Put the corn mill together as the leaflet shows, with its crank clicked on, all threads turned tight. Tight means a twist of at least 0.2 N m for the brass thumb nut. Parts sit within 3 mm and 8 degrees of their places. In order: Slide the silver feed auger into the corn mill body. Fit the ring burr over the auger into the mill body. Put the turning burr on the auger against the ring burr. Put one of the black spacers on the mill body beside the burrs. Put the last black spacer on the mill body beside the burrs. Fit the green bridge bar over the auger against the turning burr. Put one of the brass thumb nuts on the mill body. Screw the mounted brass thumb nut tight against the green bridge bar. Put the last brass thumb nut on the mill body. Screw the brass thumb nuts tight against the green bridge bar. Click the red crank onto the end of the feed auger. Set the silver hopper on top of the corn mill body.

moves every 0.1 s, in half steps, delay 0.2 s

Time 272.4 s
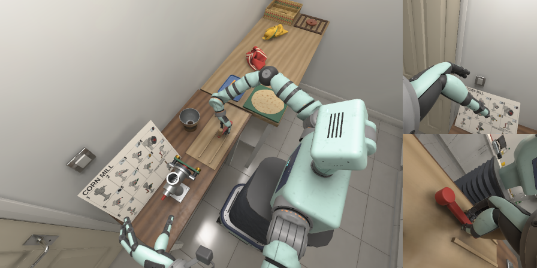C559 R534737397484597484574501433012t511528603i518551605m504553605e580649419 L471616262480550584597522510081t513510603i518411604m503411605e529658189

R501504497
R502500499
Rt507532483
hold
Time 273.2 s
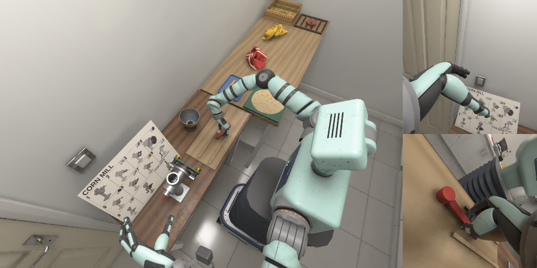C559 R532739395484597483576501435012t513527603i518551605m504552604e577652417 L471616262481550585597522509081t513510603i518411604m503411605e529658189

R504494500t499499500i501502500m500503500 L533542564502524508500t500488500i500512500m500512500
R505488502t499499499i500502500m500503500 L540554583501530511500t500494500i500502500m500503500
R506478504t499499499i500502500m500503500 L544562594501536511500t500486500i500508500m500505500
R507464505t499498499i500503500 L546566600502538513500t500498500i500501500m500502500
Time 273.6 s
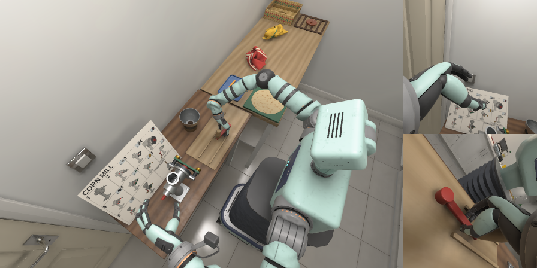C559 R532739395484597483576501435017t512525604i518554605m504555604e577652417 L476624274490549587596527495059t513497605i518426606m503425605e529663189

R511452508t500496500i500502500 L549566601502538513500t500497500i500503500m500505500
R512440512t501497501i500502500e518456505 L549566601502538513500t500490499i500506500m500505500
R515432513e519450502 L549566601502538513500t502471493i499518497m500510498
R520434513496506497500t501499501 L548566599502538513500t500498500i500501500m500502500e454492534
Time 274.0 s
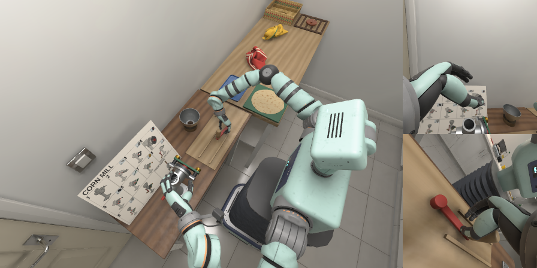C559 R534731397484597483576501435022t511522603i518556605m504557604e580647419 L486639296510548587588536470050t513491605i518429606m504428605e525667192

R525442515493516495500m500501501 L545568598502538513500t500510501m500499500e442500546
R533452517486530494500 L545566601500536513500m500496501e430522563
R545466518480540492500i500501500 L545568602497534512500e425556583
R551472522475550490500 L550566602493528512500e431570600
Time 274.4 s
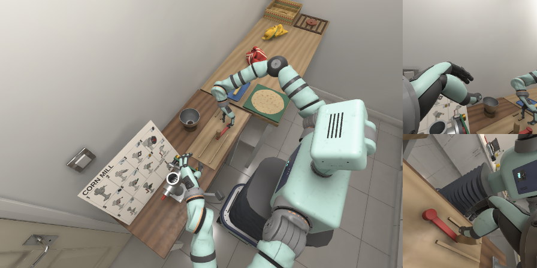C559 R538717400484597481570497429024t512521604i518557605m503558605e586637421 L497655317530549582573544448040t513485604i518433606m504432605e516667199

R558480523472558487500 L552568602486518511500e440570609
R560480522472560487500 L553568601477504511500e447562624
R559480520472560487500 L553568599468494511500e455550635
R559482520472560487500 L552568597463486511500e465534648
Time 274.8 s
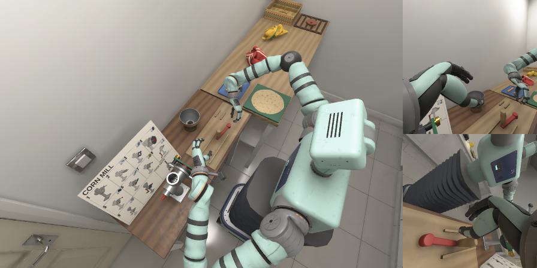C559 R549712404482594470536478409025t512520604i518558605m503558605e603636428 L507671339539557572558545433048t513491605i518431606m504430605e501681219

R556482519472560487500 L551568595460482513500e476518656
R555480522472560485500 L551570595460480513500e488506664
R552478524474558479500e598510492 L549570596460480513500
R545478529476556474500 L549570596460480513500
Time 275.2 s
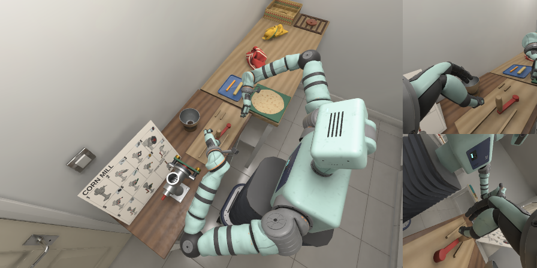C559 R561708409475588460489457410025t512520604i518558605m503558605e626637431 L518687360527578557562531428048t513491605i518431606m504430605e494689250

R538476537481554469500 L551570595460480513500
R531472545482550462500 L549572596460480513500
R526472549481548456500 L548572594460480513500
R523472551483546455500 L546574591461480512500
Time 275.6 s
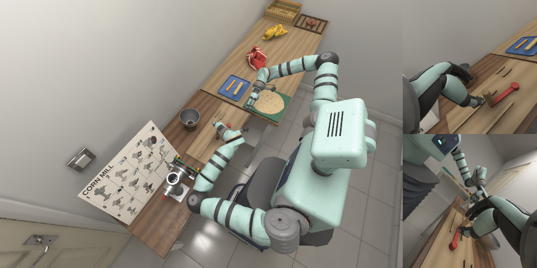C559 R570703417475587457445451433025t512520604i518558605m503558605e646638429 L528704381513593533570515430048t513491605i518431606m504430605e498688285

R523472551484546454500 L542572582466484512500
R523472551484548452500 L535566563473488509500e585468588
R525472550482546453500 L524556544481490507500e567460565
R522474545484542459500 L511540523491492504500e545472538
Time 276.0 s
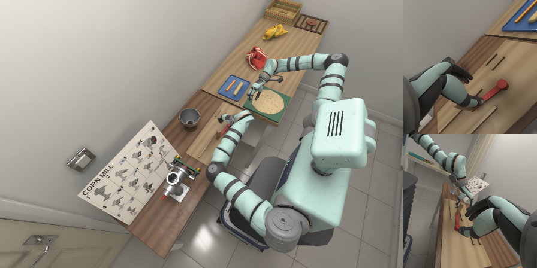C559 R576698429489587452412469464025t512520604i518558605m503558605e654637425 L538721400503600507578502437048t513491605i518431606m504430605e517684313

R516478537488536466500 L504524507e522488518
R512482525492526475500 L500510500
R507488514494516483500 L499502498500500500500
R504492505
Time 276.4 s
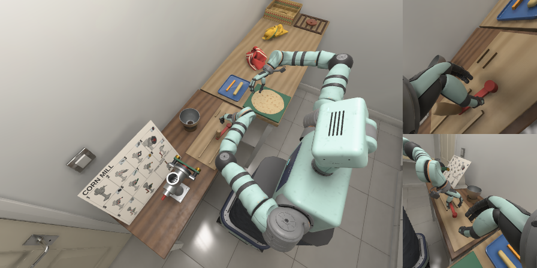C559 R581694439498583444400494495025t512520604i518558605m503558605e658636423 L540729404500600500580500440048t513491605i518431606m504430605e526679322

R502496499499502498500
hold
hold
hold
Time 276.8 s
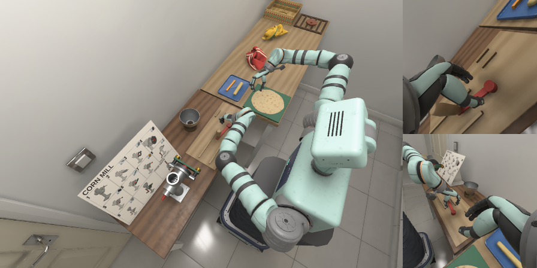C559 R581693440500581442400500500025t512520604i518558605m503558605e658636423 L540729405500600500580500440048t513491605i518431606m504430605e527679322

hold
R499496494 L500496496
R500496491 L501494493
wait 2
R500496496 L501496497
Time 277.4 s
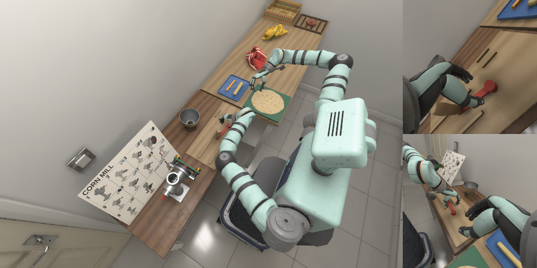C559 R581693440500582442400500500025t512520604i518558605m503558605e658636423 L540729404500600500580500440048t513491605i518431606m504430605e526679322

hold
L501500497t500496500i500502500m500503500
L501518497500506500500t500491500i500508500m500508500e501498502
L501536497501512502500t500487500i500512500m500512500e498496501
L499540498501510502500t500488500i500512500m500512500e502494504
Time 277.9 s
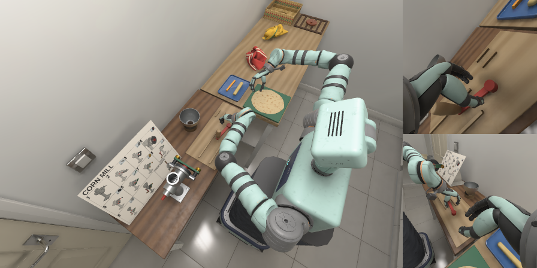C559 R581693440500582442400500500025t512520604i518558605m503558605e658636423 L540730404500600500580500440045t513489605i518432606m504432605e526679322

L498534496500506500500t500488500i500513500m500512500e504492505
R501496497 L500520496500504500500t500495500i500507500m500505500e506496504
L501506497t500496500i500505500m500505500
Lt500493498i500506498m500502499
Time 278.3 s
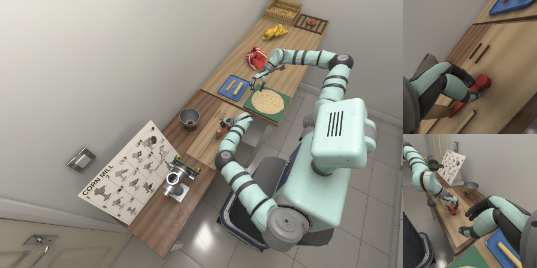C559 R581693440500582442400500500025t512520604i518558605m503558605e658637423 L540739404499600500576500435017t513476605i518446606m504446606e526677322

Lt502480492i499514494m500506497
Lt503470486i499520491m500509496
Lt503473488i499517492m500508496
Lt503471486i499520491m500509496
hold
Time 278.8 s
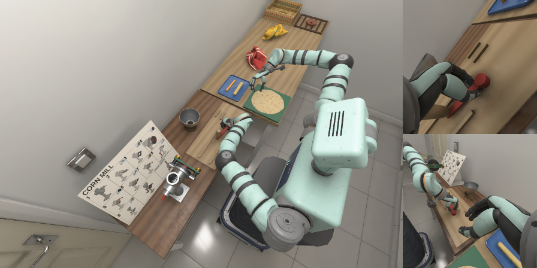C559 R581693440500582442400500500025t512520604i518558605m503558605e658636423 L540739404499600500576501434013t513473604i518449605m503448605e526677322

Lt503472487i500519492m501508496
Lt504473487
Rt500497500i500503500m500503499 L500494496502500499500t504475489i504518493m501507497
Rt500491500i500509500m500509499 L500488496506500495500t503476489e488488497
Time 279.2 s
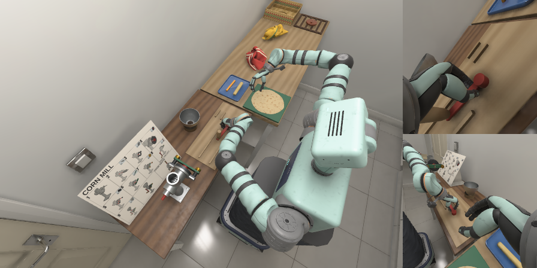C559 R581693440500582442400500500025t512520604i518558605m503558605e658636423 L540739405499600500575501434012t512473604i513449605m503449605e526677322

Rt500487500i500513500m500513500 L500482496512500488500t503476490i503517493e474476493
L496470493523500480500t501477490m501506497e454482474
L496460491534500470500i498516494e438498455
L495452489543502461500t501478491i499515494e430514438
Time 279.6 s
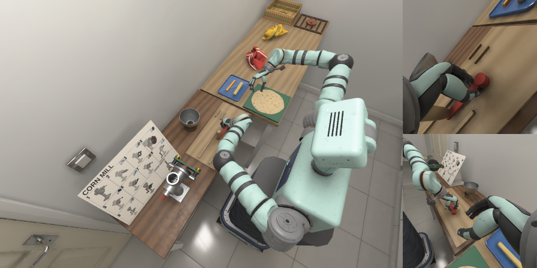C559 R581693440500582442400500500039t512514604i518566605m503566605e658637423 L540738404504600505576500434012t513473604i518449605m503448605e523675321

L495450489550502456500t502477490i500516493e433530426
L495452489553502454500t503476490i500517493m500507497e450558420
L495456489553502454500
L496460491553500454500t504474488i498518492m500509496
